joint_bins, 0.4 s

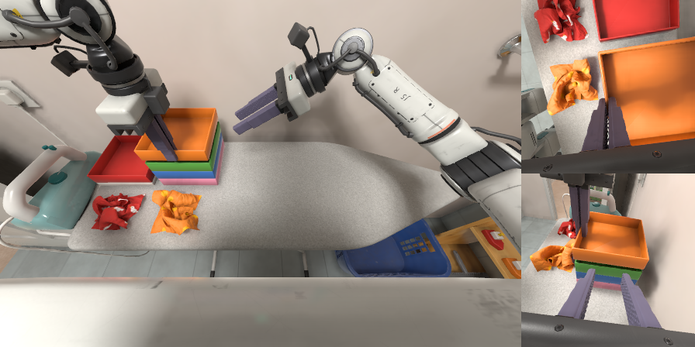R joints 66 28 -55 92 -79 67 142, 498 51 1063, 0 82 -58, 100 0 1, 44. L joints 118 48 -109 111 -73 85 -31, 419 213 1029, 0 0 -100, 100 -1 0, 3. Torso joints 385. Base. Head 0 55. Camera 142 0 1343, 57 0 -82, 0 -100 0

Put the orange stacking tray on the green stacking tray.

128 128 128 128 128 128 128 88 126 128 127 128 126 127 128 0 128 128 128 128 128 128
